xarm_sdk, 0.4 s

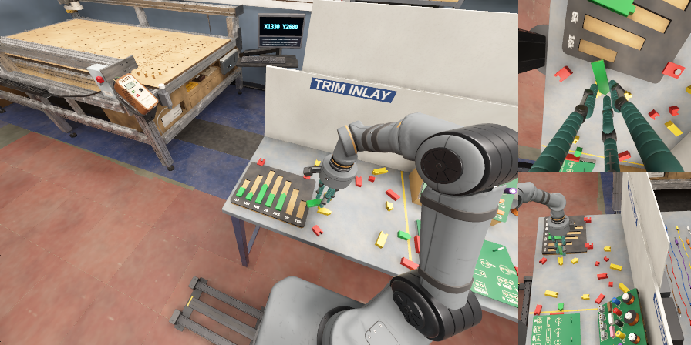R 459 109 58, 0 1 -100, 50 87 1, 27. Base. Camera 12 196 680, 60 23 -77, 35 -94 0
arm.set_servo_cartesian([459.0, 108.7, 58.4, 179.6, -0.2, 150.1])
arm.set_gripper_position(178)
base.move(0.0, 0.0, 0.0)

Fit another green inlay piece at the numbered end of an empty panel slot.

arm.set_servo_cartesian([450.5, 187.7, 58.5, 178.9, -0.2, 193.6])
arm.set_gripper_position(159)
base.move(0.1, -0.2, 0.0)
